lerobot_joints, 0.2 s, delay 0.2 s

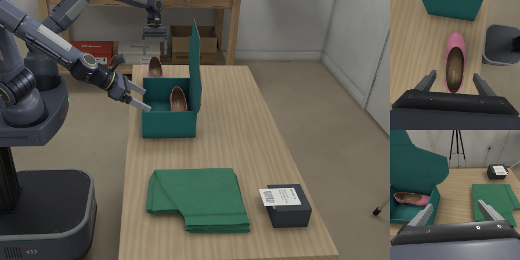R joints 34 3 16 121 79 9 70, 504 -310 256, 81 12 -57, 14 -99 0, 110. L joints 13 45 -24 60 20 78 58, 553 387 136, 2 -38 -93, -100 -5 0, 90. Torso joints 410. Base. Camera 521 -1537 926, 11 83 -54, 99 -10 5
{"right_j1.pos": 33.7, "right_j2.pos": 2.8, "right_j3.pos": 16.2, "right_j4.pos": 121.4, "right_j5.pos": 78.5, "right_j6.pos": 9.0, "right_j7.pos": 69.9, "right_grip.pos": 100, "left_j1.pos": 12.9, "left_j2.pos": 45.3, "left_j3.pos": -24.0, "left_j4.pos": 60.2, "left_j5.pos": 19.8, "left_j6.pos": 77.8, "left_j7.pos": 58.1, "left_grip.pos": 82, "t1.pos": 409.7, "forward.pos": 0.0, "left.pos": 0.0, "turn_left.pos": 0.0}

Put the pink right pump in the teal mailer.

{"right_j1.pos": 33.7, "right_j2.pos": 2.8, "right_j3.pos": 16.2, "right_j4.pos": 121.4, "right_j5.pos": 78.5, "right_j6.pos": 9.0, "right_j7.pos": 69.9, "right_grip.pos": 100, "left_j1.pos": 12.7, "left_j2.pos": 48.0, "left_j3.pos": -23.3, "left_j4.pos": 63.9, "left_j5.pos": 20.6, "left_j6.pos": 71.7, "left_j7.pos": 57.3, "left_grip.pos": 82, "t1.pos": 409.6, "forward.pos": 0.0, "left.pos": 0.1, "turn_left.pos": 0.0}
